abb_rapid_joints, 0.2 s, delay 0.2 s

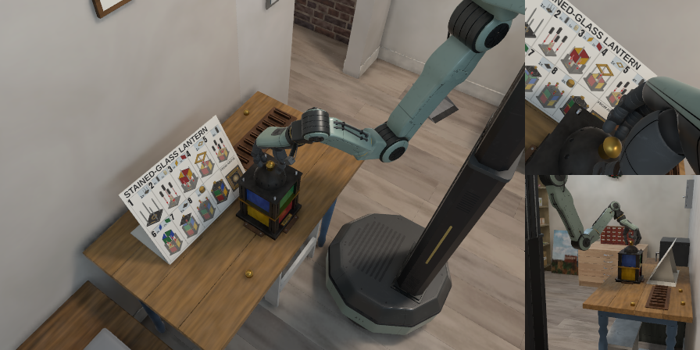R joints -60 20 112 -34 -108 44, 433 413 263, 0 1 -100, 100 -3 0, 41, tips 19 25 149, 31 85 150, 8 86 150, -13 49 77. Torso joints 748. Base. Camera -16 1113 1285, 34 -51 -79, -82 -57 1
MoveAbsJ [-59.9,20.3,111.5,-33.7,-108.2,43.8], vmax, fine, tool0;
g_MoveTo 40.9;
Set_thumb [19.3,25.5,148.6];
Set_index [31.2,85.2,150.0];
Set_middle [8.1,85.8,149.8];
Set_ring [-13.3,49.0,76.6];
Set_torso [747.5];
Set_base [0.0,0.0,0.0];

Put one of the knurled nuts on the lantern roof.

MoveAbsJ [-59.9,20.8,111.9,-33.9,-109.0,43.3], vmax, fine, tool0;
g_MoveTo 40.6;
Set_thumb [19.3,26.1,148.6];
Set_index [31.2,85.4,149.9];
Set_middle [8.0,86.4,150.0];
Set_ring [-13.3,48.7,79.6];
